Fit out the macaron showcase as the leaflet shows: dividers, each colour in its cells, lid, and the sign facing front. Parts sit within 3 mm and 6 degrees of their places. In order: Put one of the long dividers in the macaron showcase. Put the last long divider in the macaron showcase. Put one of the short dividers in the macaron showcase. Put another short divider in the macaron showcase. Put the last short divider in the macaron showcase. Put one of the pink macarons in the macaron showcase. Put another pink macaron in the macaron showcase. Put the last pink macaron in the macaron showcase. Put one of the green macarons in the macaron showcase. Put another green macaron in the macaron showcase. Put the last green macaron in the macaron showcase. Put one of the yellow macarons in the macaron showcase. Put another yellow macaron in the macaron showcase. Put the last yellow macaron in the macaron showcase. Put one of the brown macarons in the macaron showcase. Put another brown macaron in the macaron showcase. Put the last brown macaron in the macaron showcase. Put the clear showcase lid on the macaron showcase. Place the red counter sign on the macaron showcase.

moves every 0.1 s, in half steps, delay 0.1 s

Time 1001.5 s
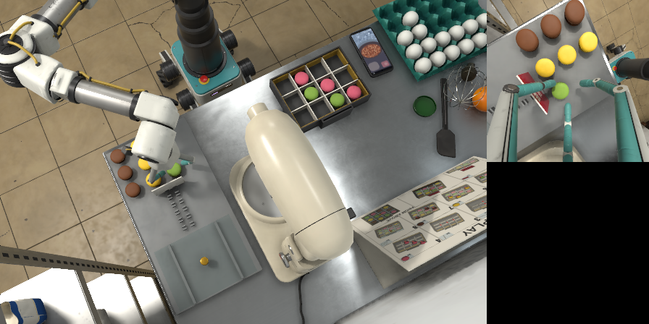C574 R442784331492598515555491583057t500465699i530518699m470518699e371707371

R500514503
R500510503
hold
hold
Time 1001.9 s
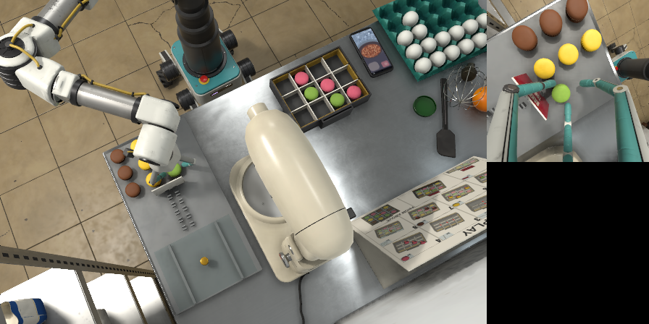C574 R442788331492598515555491583057t500465699i530518699m470518699e371708371

hold
R502498504t500502500i498499500m502499500
Rt500505500i496497500m504498500
hold
Rt500505500i496497500m504498500
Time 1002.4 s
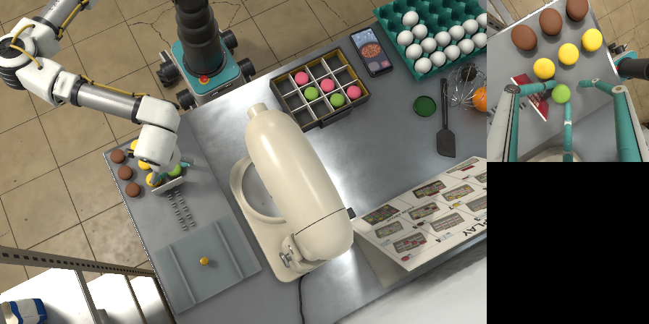C574 R442788331492598515555491583051t500468699i527516699m472516699e371709370

Rt500501500i499500500m500499500
Rt500504499i495497499m505497499
hold
Rt500504499i496497499m506496499
Ri497499499
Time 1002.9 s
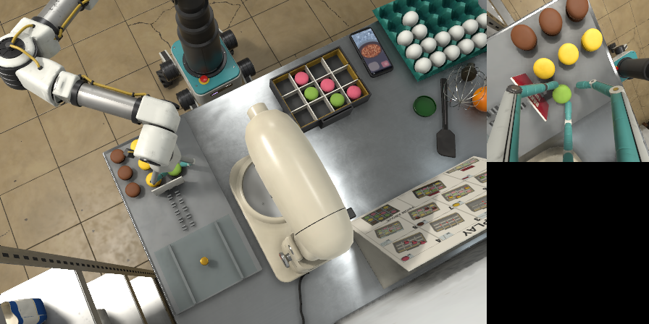C574 R442788331492598515555491583043t500471699i522512699m475516699e371709370

Rt500504500m504495499
Ri499500500m503495499
hold
R500496503
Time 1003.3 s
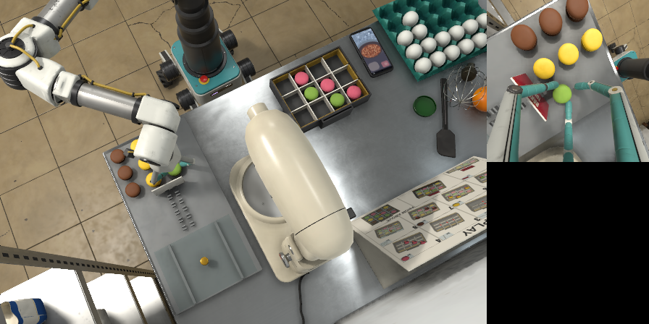C574 R442788331492598515555491583041t500471699i519512698m476516699e371709370

R500490503
R500482503
R500468503
R502454504
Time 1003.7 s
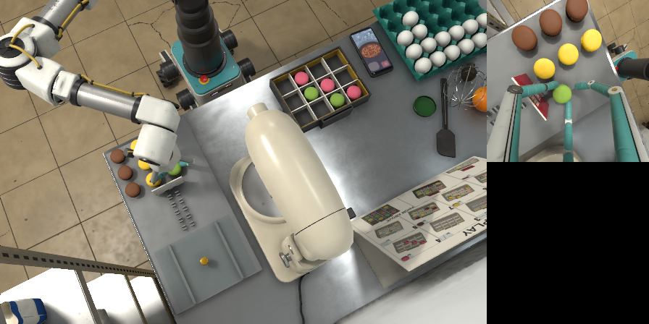C574 R442787331492599515555491583041t500471699i519512698m476516699e371708371

R510438510500496500500e509476503
R523426519500490500500e517466502
R547428538500484500500
R571440555500480500500m503494499
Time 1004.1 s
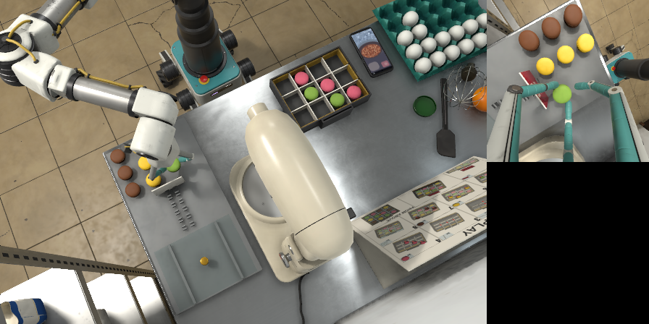C574 R443778332492599515553491584041t500471699i519512698m476516699e372704371

R590462570500476503500
R602478578501472501500e565476486
R605490581500470500500e570478486
R605492584500468500500e573478489
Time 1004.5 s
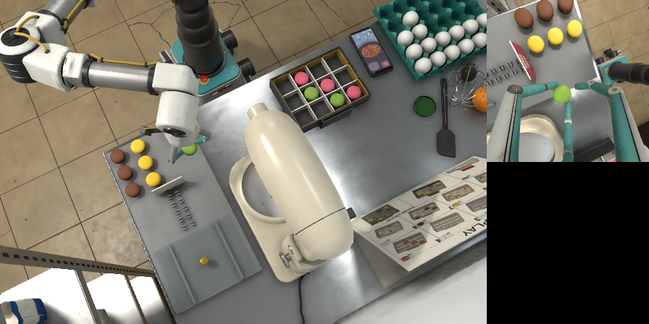C574 R457770343489598514541492591041t500471700i519512698m475515699e381699369

R602494584500468500500e579484489
R604496582501468499500e586488490
R605494581501466499500e588488494
R604494582501466499500e593490496
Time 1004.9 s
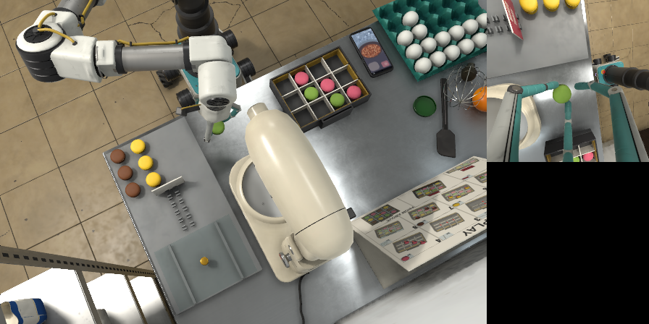C574 R475770356487598511522492597041t500471700i519512698m475515699e395695368

R604494582500468500500e599488502
R605494584500468500500e601492506
R605496584500470500500e604492512
R604494582501472499500e601498515
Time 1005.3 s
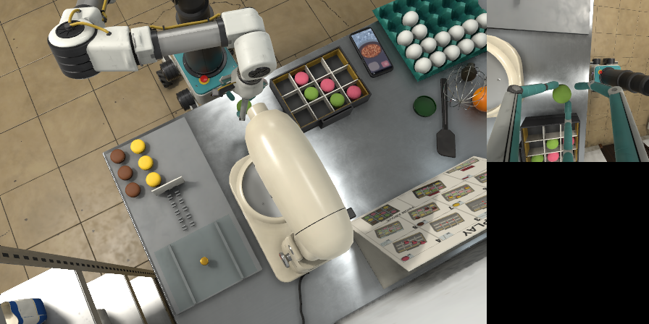C574 R494769370484598508502492600041t500471700i519512698m475515699e414692368

R599496578501476499500e598502517
R591498573501478499500e591500522
R579502562499482499500
R564506551499486499500
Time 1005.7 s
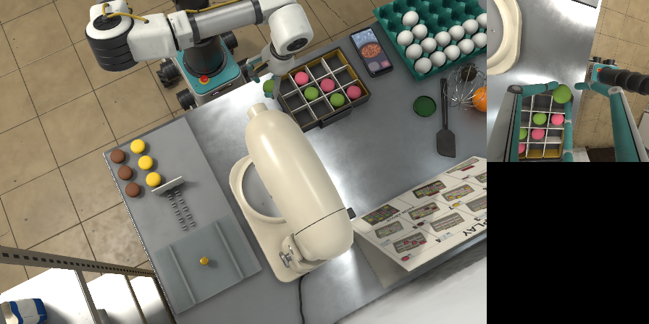C574 R511769384483598507486491599041t500471700i519512698m475515699e432691371

R545516536
R526524524
R512528511501500499500
R503526506
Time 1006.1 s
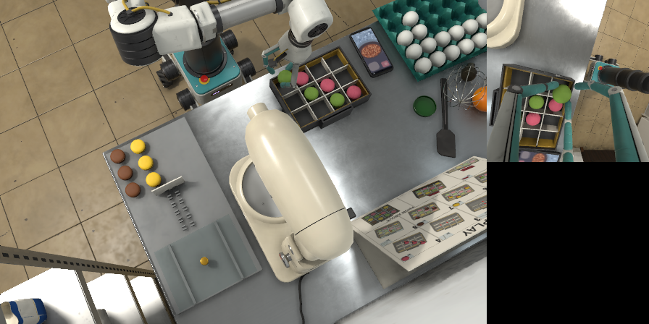C574 R520771391483598505480492598041t500471700i519512698m475515699e442693374

R500520503
R500514503
hold
hold
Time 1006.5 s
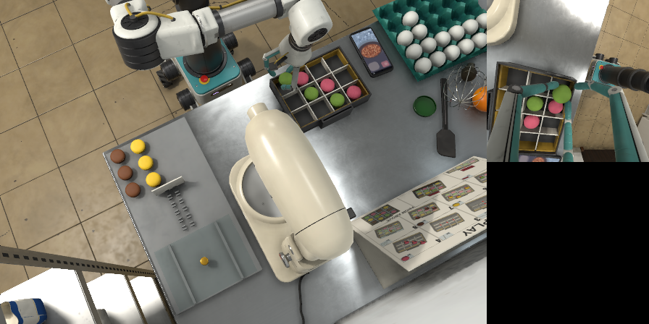C574 R521775391483598506480491598041t500471700i519512698m475515699e442695373

hold
R500510503
R500520503
R500528503e504508498
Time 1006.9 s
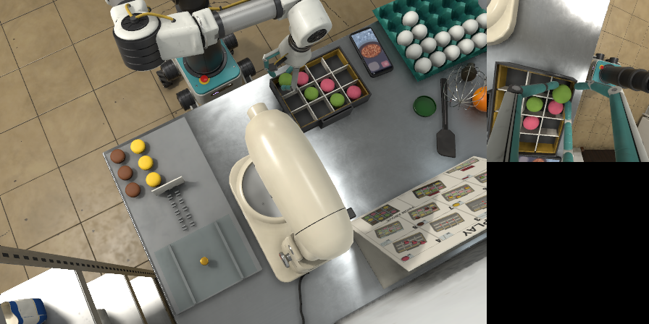C574 R521777391484598506480491598041t500471700i519512698m475515699e442696373

R501528501e504508498
R502522504e504508498
R502514504e503510497
R500508503e500508497
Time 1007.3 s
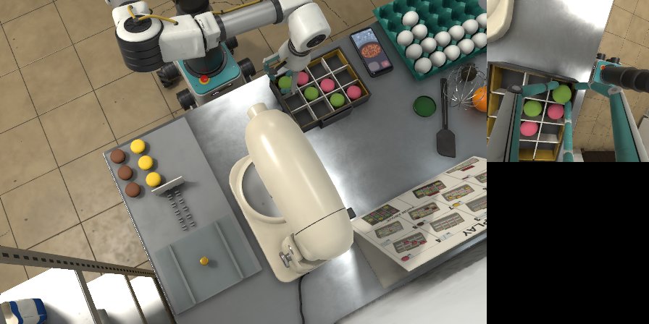C574 R521782391483598506480491598041t500471700i519512698m475515699e443697373

Re498510496
hold
hold
hold
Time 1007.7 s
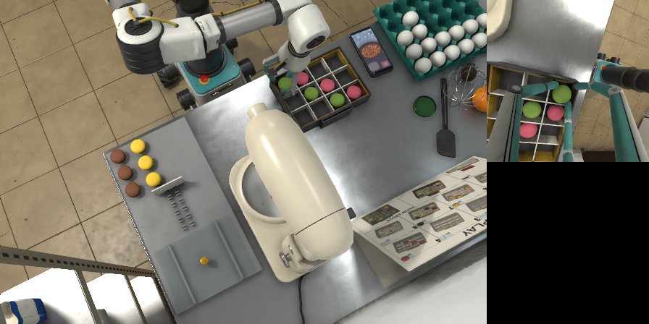C574 R521782391483598506480491598041t500471700i519512698m475515699e443698372

Rt500503499m502496499
Rt500501500m501499500
Rt500499500m499500500
Rt500498500i501501500m499500500
Rt500498500i502501500m499501500
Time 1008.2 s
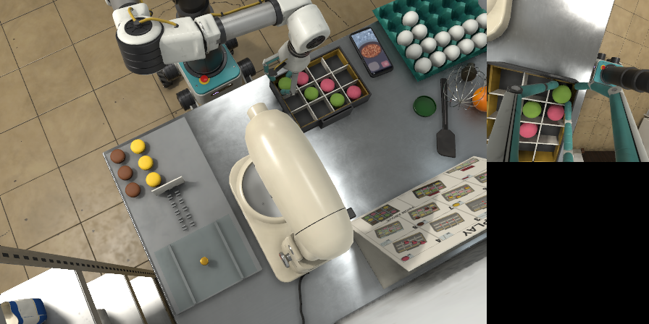C574 R521782391484598506480491598043t500470700i519512698m474516699e443698372

Rt500498500i503502500m498501500
Rt500496500i507504500m496502500
Ri508504501m497501500
Ri506503501
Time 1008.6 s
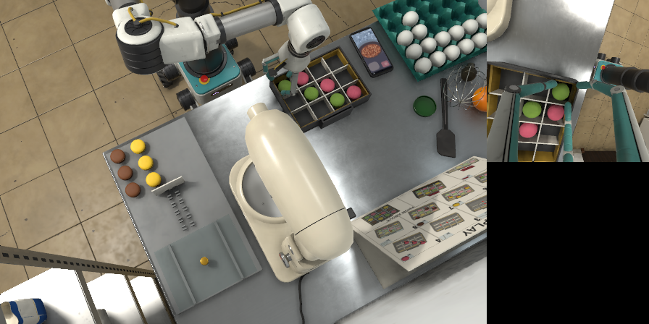C574 R521782391484598506480491598052t500466700i525515698m471517699e443698372

hold
Ri502501501
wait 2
R502490504
R500480503
R497464503
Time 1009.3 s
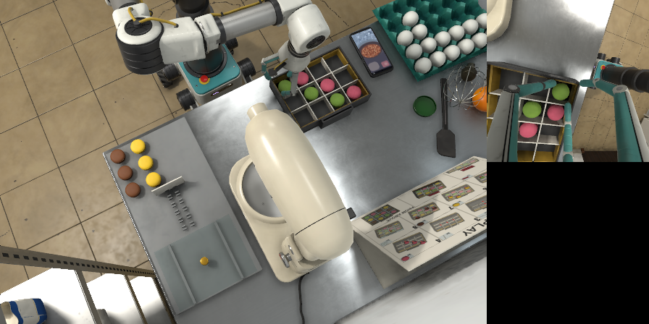C574 R521782391483598506480491598057t500465700i530518700m470517699e443698372

R490454499
R468448490499504499500e465472497
R443452480499508499500e432472488
R412464468497512497500e403476481
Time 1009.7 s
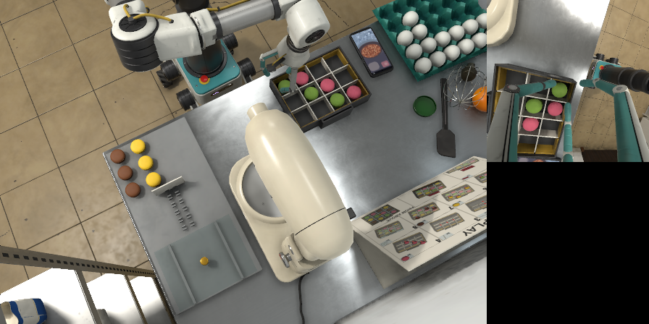C574 R519775390484599505480491598057t500465700i530518700m470517699e440695372

R394480462498514496500e382492475
R382490456498518496500e369500477
R381496455498520496500e363506483
R379496456498520496500e365506492
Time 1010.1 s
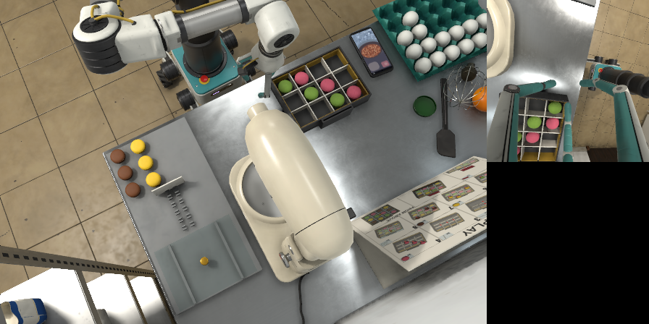C574 R502771383487599505488493599057t500465700i530518700m470517699e420692369

R379498456498520496500
R379498456497522497500
R378498455497522497500
R379498456496522496500e366524523
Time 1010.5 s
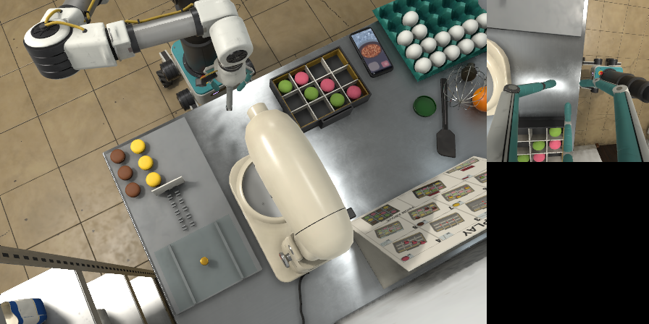C574 R481771375491599506501494600057t500465700i530518700m470517699e395694368

R379498456496522496500
R379498456496524496500
R379498456497524497500
R379498456497522497500
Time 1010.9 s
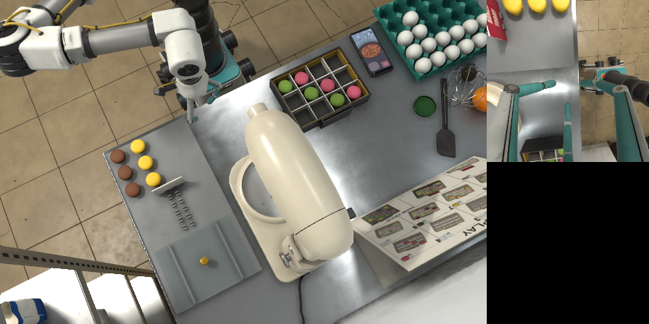C574 R459771366495600504515497599057t500465700i530518700m470517699e372699373

R379496456494520497500e389546555
R379496456494520497500e396548559
R379498456496520499500e407552559
R387502458496518499500e420550557
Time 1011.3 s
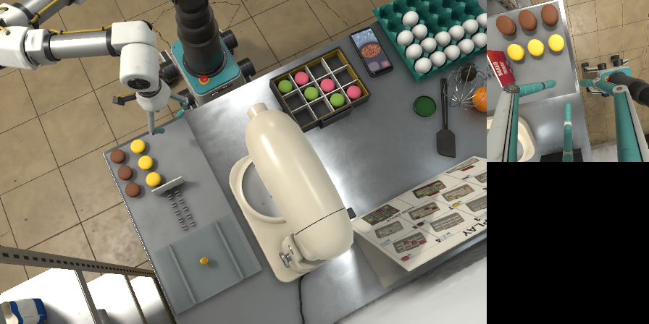C574 R438771358498600502528498596057t500465700i530518700m470517699e351707382

R395510463497514500500
R415522471497512500500
R438534478497508500500
R466540487497506500500
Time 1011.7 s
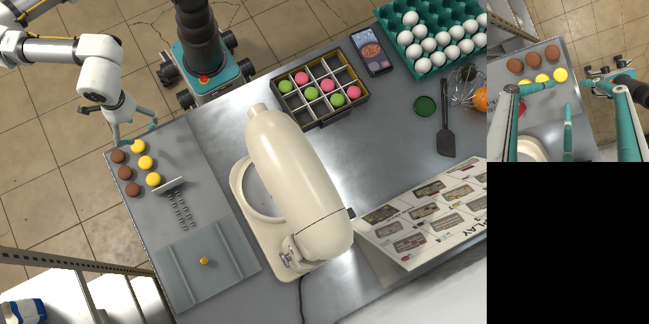C574 R419773351500600501537499593057t500465700i530518700m470517699e339716392

R484540496
R496534502
R502528504
R503520503
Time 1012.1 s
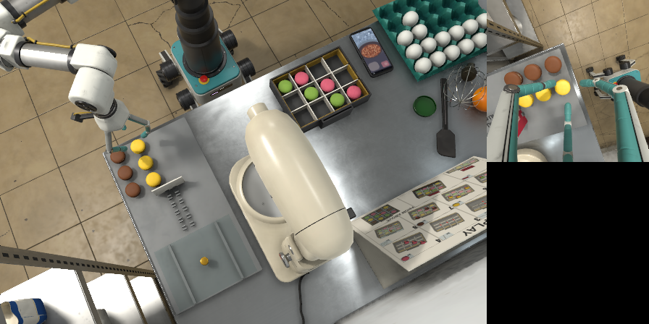C574 R414780349500600500539500592057t500465700i530518700m470517699e335720394

R503512503
R500506503
hold
hold
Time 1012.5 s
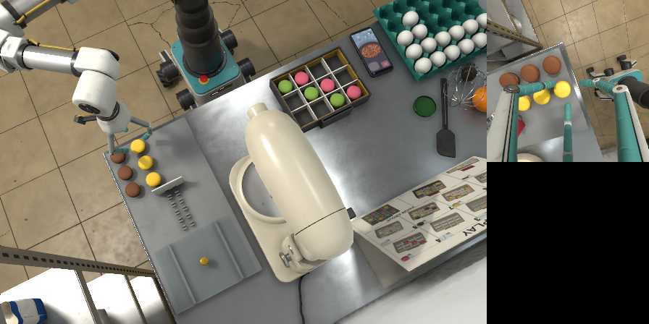C574 R414783349500600500539500592057t500465700i530518700m470517699e335721394

hold
R503508503
R502520504
R502524504
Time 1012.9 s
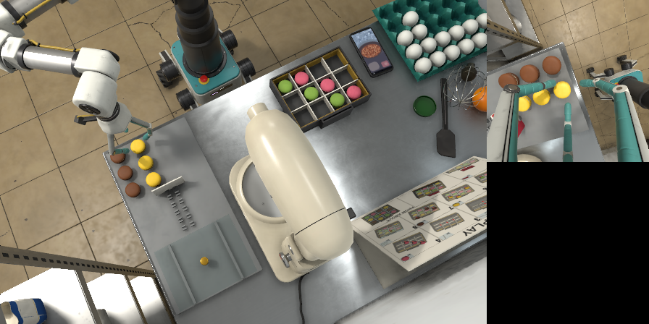C574 R414784349500600500539500592057t500465700i530518700m470517699e335721395

R500522503
R500516503
R501510501
R501504501
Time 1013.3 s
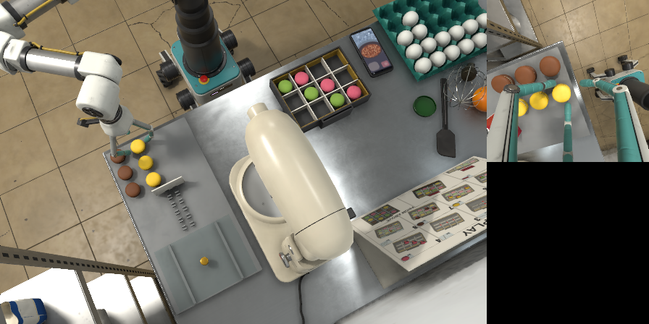C574 R414789349500600500539500592057t500465700i530518700m470517699e335722395

hold
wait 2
Rt500505500i495497500m504498500
hold
Rt500505500i495497500m504497500
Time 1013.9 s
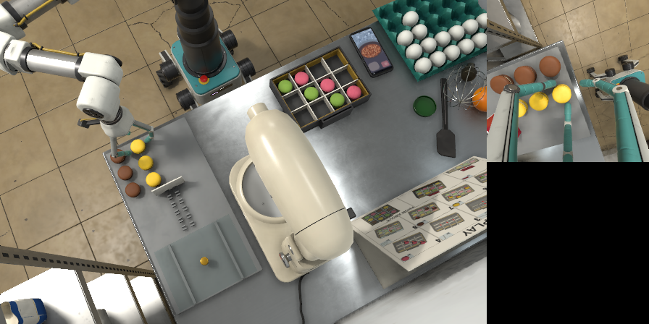C574 R414789348500600500539500592054t500466700i529517700m471517699e335722395

Ri497498499
Rt500505499i494497498m506497499
hold
Rt500505499m506496499
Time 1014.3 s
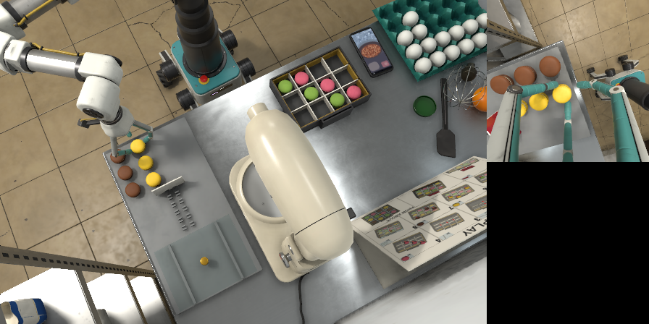C574 R414789348500600500539500592044t500471700i523513699m474515700e335722395

Ri498499500m504494499
hold
Ri499499500
hold
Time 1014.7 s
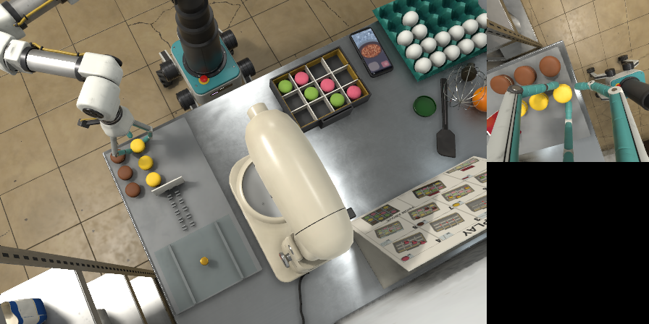C574 R414789348500600500539500592040t500472699i519511698m476516700e335722395

hold
R502490504
R502482504
R502468504i501500501m503494499
R503454503t500503500
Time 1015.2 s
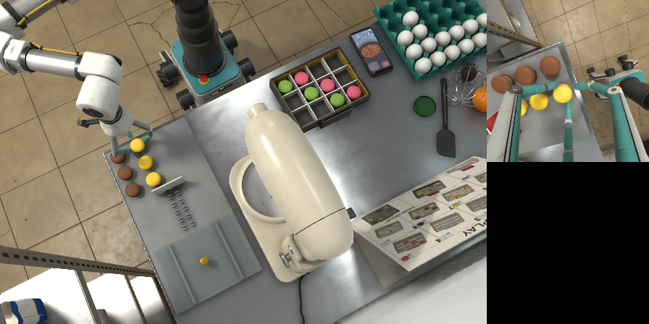C574 R414788349500600500539500592039t500472699i519511698m476516700e335722395

R512434505
R526424508i501501500m503496499
R559426513500502500500t500503499m502497499e537454469
R588440519501504501500t500502499i502501500
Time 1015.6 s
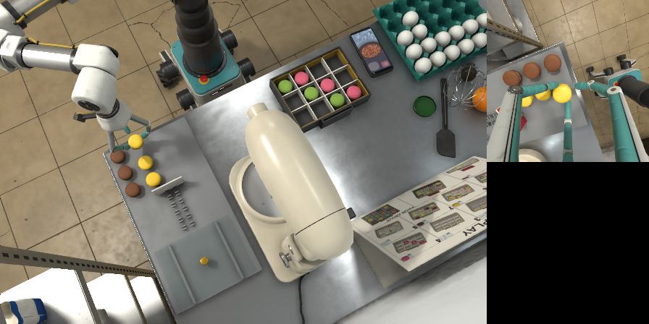C574 R416778349500600500539500592041t500471700i520511699m475515700e336719393

R613460525m502497499
R624478528500504500500t500503500i499500500m504496499
R628490529500504500500t500504499i497499499m505495498
R628496529500506500500t500505499e591454448
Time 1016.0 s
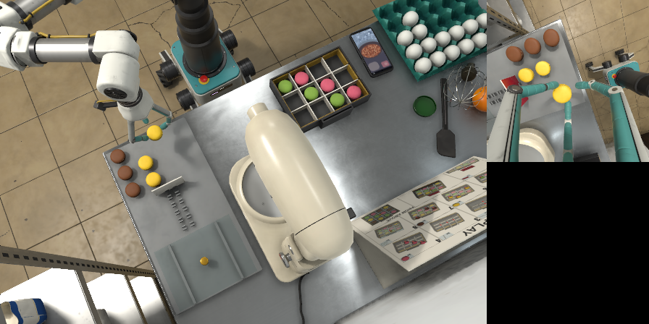C574 R433771352500600500541500591042t500471699i521512699m475515700e349709384

R631496529m505495499e599454452
R631496529500506497500i499499500e602458458
R631496529500506497500e603466462
R630496528e609468468
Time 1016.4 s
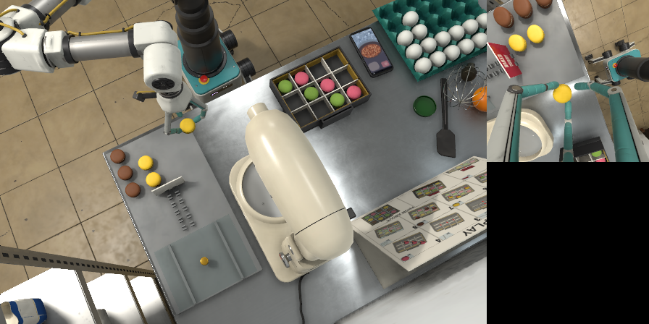C574 R456770357499600500544500590040t500472699i519511698m475515699e367700375

R630496528499506499500
R628494529t500504499i501501500m504495499
R628496529499506499500t500503499i502501500m503495499
R628496529501506499500t500503500m503496499e620488488
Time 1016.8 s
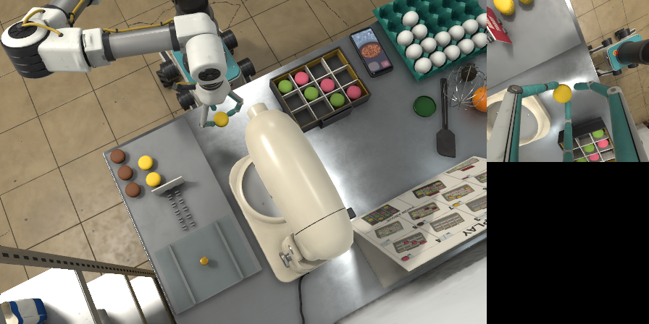C574 R479770361499600500547501588039t500472699i518511698m475515700e389694369

R630496528501506499500i500500501m504495498e620486497
R630496530t500504499i499499500m505494498
R628496529499504499500t500505499m504494499
R628496529499506499500t500504499m503495499e621502514
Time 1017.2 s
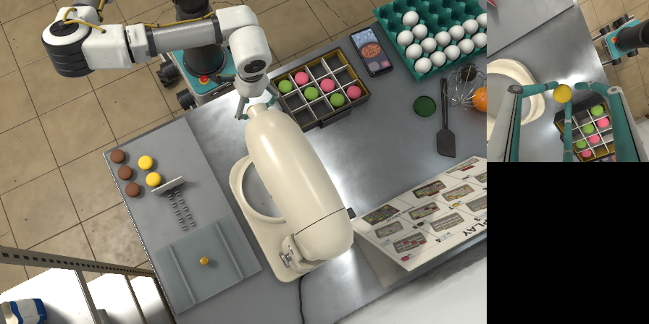C574 R502770366499600501550500587040t500471700i519511699m476515699e411691368

R630496528e621502522
R628494529499504499500i501501500e620504529
R624496528499504499500e616510534
R614498527e609516535
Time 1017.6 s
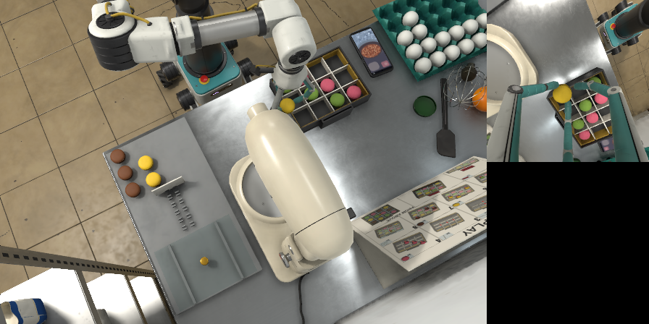C574 R525769370499600501552500585040t500472699i519511698m475515699e434691372

R599504523t500504499i499500500m504494499e590518535
R581508518500502497500i499499500
R556516513m505494499
R534524510
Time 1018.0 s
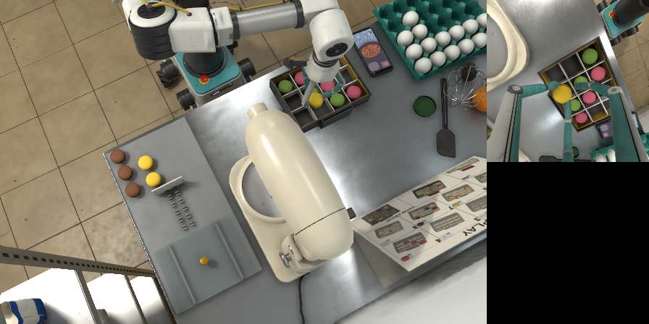C574 R543770374499600501554500584040t500472699i519511698m475515699e452694378

R516528506
R506526503
R500520503499500499500i500501500m504495498
R500514503i501501500
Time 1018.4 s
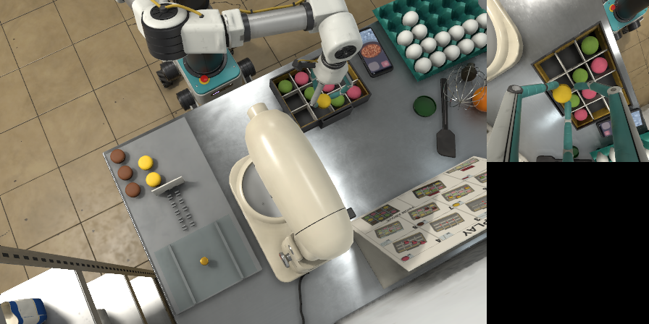C574 R548774375500600501554500584040t500472699i519511698m475515700e456697379

Rm503495499
Ri500499500m504495499
Ri499499500m505494499
R500498503
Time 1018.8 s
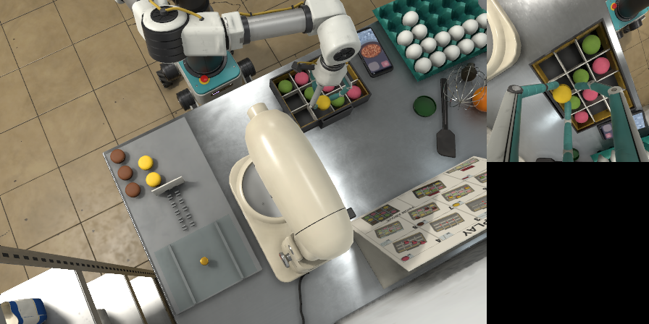C574 R548777375500600500554500584041t500472699i520511698m475515699e456698379

hold
R500500503
R500510503
R500522500
R500528500
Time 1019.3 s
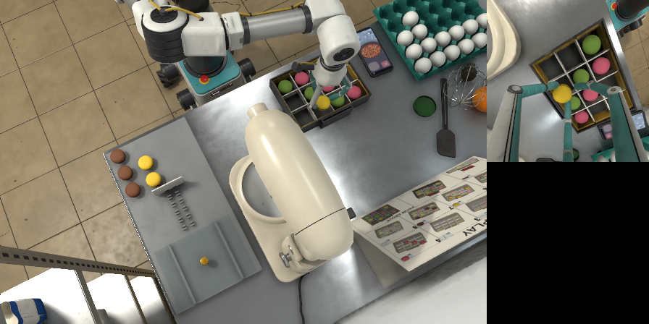C574 R548777375500600500554500584040t500472699i519510698m475515699e455698379

R499528501e503512497
R500522503
R500516503
hold
